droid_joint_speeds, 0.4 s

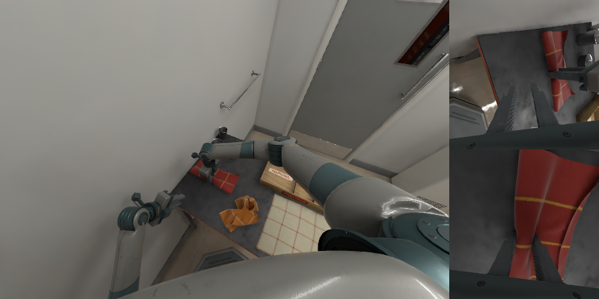R joints 57 13 -94 72 62 -71 16, 586 -30 814, -1 0 -100, 76 -65 0, 30. L joints -13 9 -6 128 26 -80 58, 446 139 913, 47 -40 -79, 54 -58 61, 28. Torso joints 914. Base. Head -12 50. Camera 130 -15 1635, 62 -13 -77, -21 -98 0

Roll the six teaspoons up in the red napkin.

[0.00, 0.00, 0.00, 0.00, 0.00, 0.00, 0.00, 0.82, 0.00, 0.00, 0.00, 0.00, 0.00, 0.00, 0.00, 0.78, 0.000, 0.000, 0.000, 0.000, 0.00, 0.00]
